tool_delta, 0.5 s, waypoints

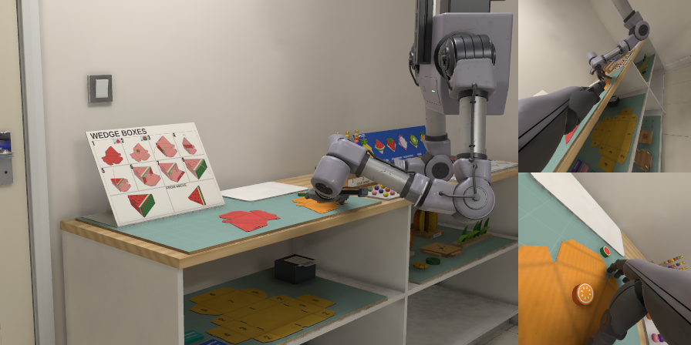R 244 484 2302, 24 97 10, -40 0 91, 96, tips 15 -30 114, 28 122 113, 5 124 115, -18 123 110, -43 115 94. L 184 422 1725, 1 94 34, -4 34 -94, 28, tips 56 -104 74, 30 -140 101, 5 -153 102, -20 -144 98, -44 -120 88. Base. Camera 1297, 0 17 99, 100 0 0

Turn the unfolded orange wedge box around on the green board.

R501497498500500502500t500510505i499491507m500489507r501491507l501495504 L500500500t500500500i500497496m500500500r500500500l499498497 B500500500
